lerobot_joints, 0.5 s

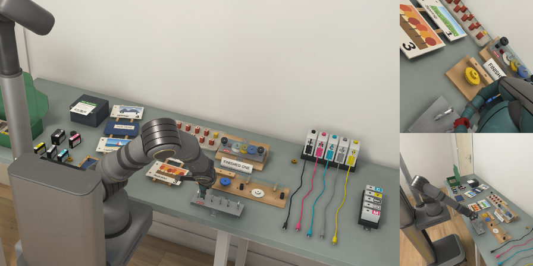R joints 105 37 58 132 17 6 -79, 355 -210 38, 1 -1 -100, 100 4 1, 2, tips 15 27 90, 16 47 92, 5 37 53. Torso joints 534. Base. Camera -894 -551 1166, 79 24 -56, 33 -94 7
{"j1.pos": 105.2, "j2.pos": 36.6, "j3.pos": 57.6, "j4.pos": 132.5, "j5.pos": 17.3, "j6.pos": 5.9, "j7.pos": -78.6, "grip.pos": 3, "thumb_x.pos": 15.0, "thumb_y.pos": 27.2, "thumb_z.pos": 90.1, "index_x.pos": 16.3, "index_y.pos": 47.0, "index_z.pos": 91.7, "middle_x.pos": 5.3, "middle_y.pos": 36.9, "middle_z.pos": 53.3, "t1.pos": 534.4, "forward.pos": 0.0, "left.pos": 0.0, "turn_left.pos": 0.0}

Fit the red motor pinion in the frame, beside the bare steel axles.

{"j1.pos": 103.8, "j2.pos": 38.2, "j3.pos": 55.9, "j4.pos": 131.8, "j5.pos": 16.7, "j6.pos": 5.0, "j7.pos": -79.0, "grip.pos": 0, "thumb_x.pos": 15.2, "thumb_y.pos": 30.8, "thumb_z.pos": 88.7, "index_x.pos": 16.0, "index_y.pos": 43.8, "index_z.pos": 89.1, "middle_x.pos": 5.3, "middle_y.pos": 36.9, "middle_z.pos": 53.9, "t1.pos": 534.4, "forward.pos": -0.2, "left.pos": 0.1, "turn_left.pos": 0.0}
